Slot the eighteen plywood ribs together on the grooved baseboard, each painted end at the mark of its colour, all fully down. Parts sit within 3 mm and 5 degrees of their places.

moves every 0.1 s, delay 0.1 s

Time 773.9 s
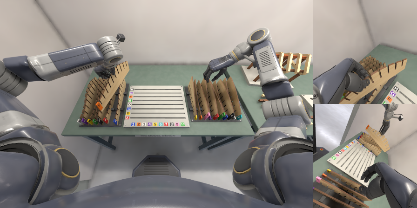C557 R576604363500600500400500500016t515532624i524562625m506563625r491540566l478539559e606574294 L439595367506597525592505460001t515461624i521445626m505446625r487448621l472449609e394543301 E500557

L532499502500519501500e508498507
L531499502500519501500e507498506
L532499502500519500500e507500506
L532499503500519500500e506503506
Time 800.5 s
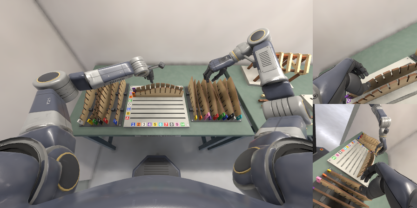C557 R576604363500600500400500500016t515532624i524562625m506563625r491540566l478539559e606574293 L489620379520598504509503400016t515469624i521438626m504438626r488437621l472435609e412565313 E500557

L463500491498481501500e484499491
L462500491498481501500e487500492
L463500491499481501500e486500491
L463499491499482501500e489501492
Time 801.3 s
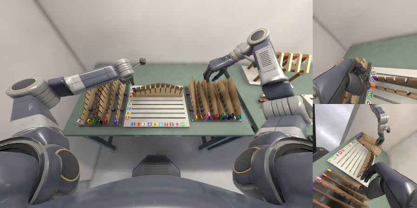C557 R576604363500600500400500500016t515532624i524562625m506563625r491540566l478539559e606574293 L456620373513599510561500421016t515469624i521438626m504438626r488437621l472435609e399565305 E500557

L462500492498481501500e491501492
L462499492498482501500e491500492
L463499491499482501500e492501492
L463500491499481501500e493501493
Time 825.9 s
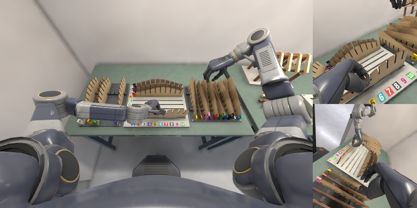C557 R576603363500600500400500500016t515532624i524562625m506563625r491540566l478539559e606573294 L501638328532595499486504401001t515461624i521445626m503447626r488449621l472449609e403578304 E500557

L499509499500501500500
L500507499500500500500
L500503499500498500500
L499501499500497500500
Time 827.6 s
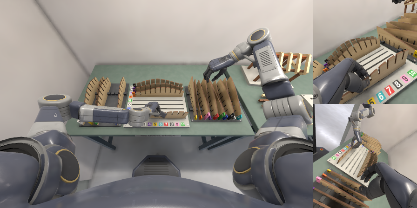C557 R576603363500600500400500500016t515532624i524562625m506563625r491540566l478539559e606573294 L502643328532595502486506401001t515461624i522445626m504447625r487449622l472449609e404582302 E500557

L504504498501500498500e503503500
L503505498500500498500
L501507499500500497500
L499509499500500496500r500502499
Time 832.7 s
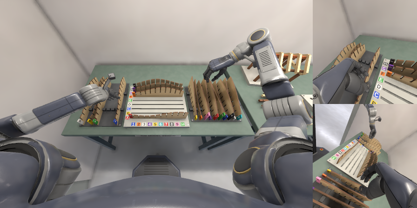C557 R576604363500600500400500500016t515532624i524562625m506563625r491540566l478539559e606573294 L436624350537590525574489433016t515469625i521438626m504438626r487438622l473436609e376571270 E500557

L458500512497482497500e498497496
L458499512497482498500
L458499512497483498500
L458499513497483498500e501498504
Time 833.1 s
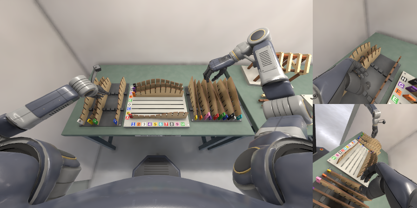C557 R576603363500600500400500500016t515532624i524562625m506563625r491540566l478539559e606573294 L417624356533590530588483456016t515469625i521438626m504438626r487438622l473436609e375570267 E500557

L458499513497482498500e501496507
L459501512497482498500e502497509
L462511511497484498500e504504510
L468521509498486498500e506509511
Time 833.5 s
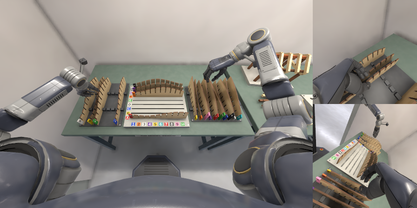C557 R576603363500600500400500500016t515532624i524562625m506563625r491540566l478539559e606573294 L399625362527590534596478482016t515469625i521438626m504438626r487438622l473436609e376569268 E500557

L482527505499492499500
L494525501
L500515499
hold
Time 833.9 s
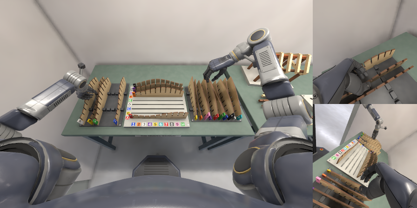C557 R576604363500600500400500500016t515532624i524562625m506563625r491540566l478539559e606573293 L392636364526590535597476492016t515469625i521438626m504438626r487438622l473436609e378574270 E500557

hold
L500499498500499500500
L500499499
L500501499
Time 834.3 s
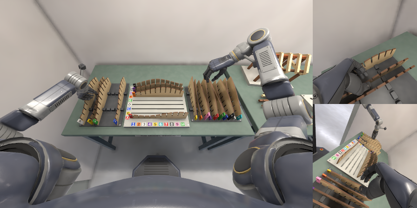C557 R576604363500600500400500500016t515532624i524562625m506563625r491540566l478539559e606573294 L392636364525590535597476492016t515469625i521438626m504438626r487438622l473436609e378575270 E500557

L501511499
L502520499e504508503
L502521499e504508503
L500517499e503507502
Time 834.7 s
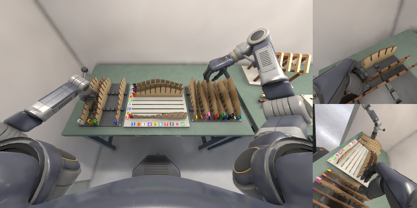C557 R576604363500600500400500500016t515532624i524562625m506563625r491540566l478539559e606573294 L392643364525590535597476492016t515469625i521438626m504438626r487438622l473436609e379578271 E500557

L500509499
L501502499
hold
Lt500494500i500506500m500506500r501506500l500505500
hold
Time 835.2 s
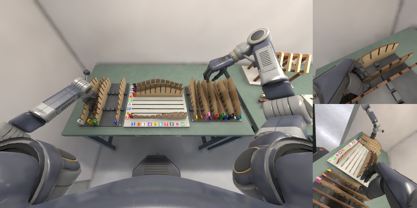C557 R576603363500600500400500500016t515532624i524562625m506563625r491540566l478539559e606573294 L392645364525590535597476492016t515469625i521438626m504438626r487438622l473436609e379579271 E500557

Lt500494500i500507500m500506500r500506500l500505500
Lt500495500i500507500m500506500r500506500l500505500
Lt500499500i500507500m500501500r500506500l500505500
Lt501491497i500504498m500502499r500506500l500507500
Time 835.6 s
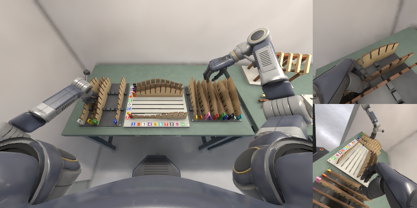C557 R576603363500600500400500500016t515532624i524562625m506563625r491540566l478539559e606573294 L392645364525590535597476492005t515464625i521444626m504444626r487445622l473442609e379579271 E500557

Lt502483493i499506496m501503497r500503499
Lt502477490i499508495m501505497r501504498l500503500
Lr501505498
Lt502480492i500511496m500506498r501505498l500501500
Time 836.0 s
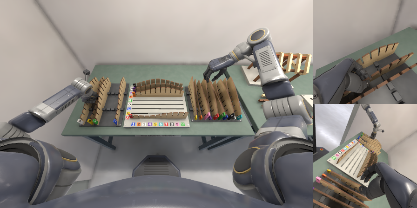C557 R576603363500600500400500500016t515532624i524562625m506563625r491540566l478539559e606573294 L392645364525590535597476492002t515462624i521445625m504445625r487446623l472448609e379579271 E500557

hold
Lr501506497
hold
L501497499
L501488499
L500478499501500502500
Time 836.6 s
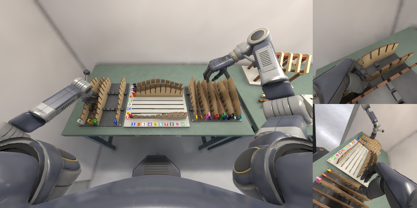C557 R576603363500600500400500500016t515532624i524562625m506563625r491540566l478539559e606573293 L392643364525590535597476492002t515462624i522446625m504445625r487446622l472449609e379578271 E500557

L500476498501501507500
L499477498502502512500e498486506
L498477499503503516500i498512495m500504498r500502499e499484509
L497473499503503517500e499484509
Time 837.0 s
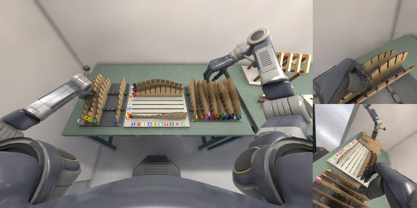C557 R576604363500600500400500500016t515532624i524562625m506563625r491540566l478539559e606574294 L391635364514592536599489490001t516461624i522445626m504446625r488449621l472449609e378574272 E500557

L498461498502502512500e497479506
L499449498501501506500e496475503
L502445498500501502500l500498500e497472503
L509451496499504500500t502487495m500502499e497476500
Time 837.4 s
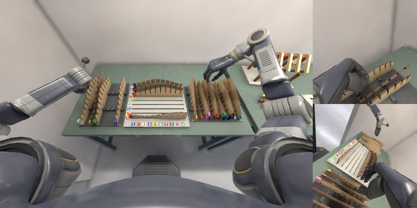C557 R576604363500600500400500500016t515532624i524562625m506563625r491540566l478539559e606573293 L390617364501592539599505487000t515455622i521447625m504449624r488450621l472449609e377565273 E500557

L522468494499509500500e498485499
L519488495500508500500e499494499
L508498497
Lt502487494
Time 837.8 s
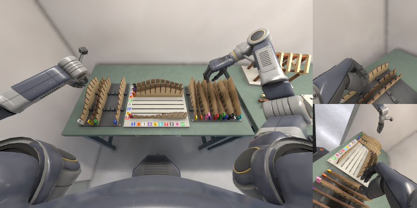C557 R576604363500600500400500500016t515532624i524562625m506563625r491540566l478539559e606573294 L397605362504593538597505478000t515455622i521447625m504449624r488450621l472447609e375557273 E500557

Lt502488495i500510496
Lt500497499i500505499m500500501r500499501
Lt500503501i500501500m500498501
L499505499500499497500t499504501i500501500r500498501l500499500
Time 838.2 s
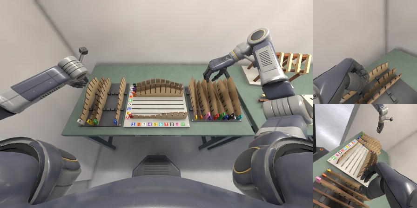C557 R576603363500600500400500500016t515532624i524562625m506563625r491540566l478539559e606573294 L397606362504593538597505477000t515455623i521446626m504449624r488450621l472447609e375557273 E500557

L496513500499497493500t500505501i500499500m500497501r500496500l500496500
L493520501498496490500t500507501i500495500m500494501r500493500l500495500
L492524501498495488500t500505501i500496500m500496501l500495500
L492526501498494487500t500507500i500493500m500494500r500493500l500494500e501517496
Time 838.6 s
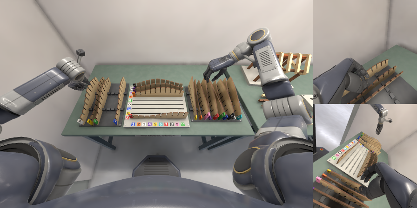C557 R576603363500600500400500500016t515532624i524562625m506563625r491540566l478539559e606573294 L395612363513592536598493482003t515462624i521444626m504444625r488444621l472443609e375562272 E500557

L492527500498494488500t500503500i500497500m500498500r500497500l500496500e502515498
L493533500498495490500t500504500i500496500m500495500r500495500l500494500e503518498
L494539500499496491500e505522499
L497537500500498494500e505520499
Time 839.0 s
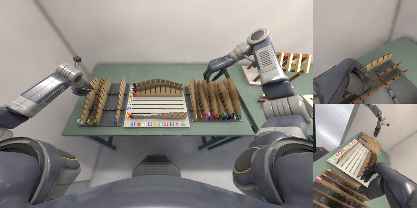C557 R576603363500600500400500500016t515532624i524562625m506563625r491540566l478539559e606573294 L392628363527590535596474491014t515467624i521439626m504439626r488438621l472436609e377572269 E500557

L499529499e504515499
L500516498
hold
hold
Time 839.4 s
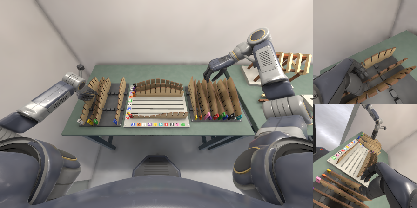C557 R576603363500600500400500500016t515532624i524562625m506563625r491540566l478539559e606573294 L392637363529589535596472491015t515468624i521438626m504437626r488437621l472435609e378576268 E500557

hold
L502510499
L504520498499499501500
L503521498
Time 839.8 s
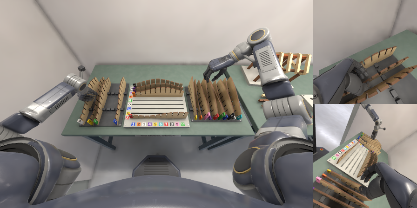C557 R576603363500600500400500500016t515532624i524562625m506563625r491540566l478539559e606573294 L393640363529589535596472492015t515468624i521438626m504437626r488437621l472435609e378577269 E500557

L501516499500500500500
L500509499
hold
hold
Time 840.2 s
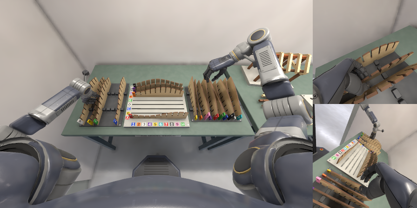C557 R576603363500600500400500500016t515532624i524562625m506563625r491540566l478539559e606573294 L393646363528589535596473492015t515468624i521438626m504437626r488437621l472435609e380581269 E500557

Lt500496501i500505500m500505500r500504500l500505500
Lt500495501i500506500m500506500r500505500
Lt500495500i500506500m500506500r500505500l500506500
Lt500493499i500506499m500506499r500505500l500506500
Li500506499m500502499r500505500l500506500
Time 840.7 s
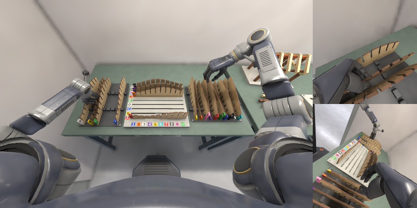C557 R576603363500600500400500500016t515532624i524562625m506563625r491540566l478539559e606573294 L393646363528589535596473492006t515464625i521443626m504442626r488441622l472440609e380581269 E500557

Lt501494498i499503499m500502499r500507500l500506500
L501500499t502487495i499506497m501504498r500505499
Lt502479492i499509496m501506497r500503499e500497503
Lt502479491i499510496r501504498
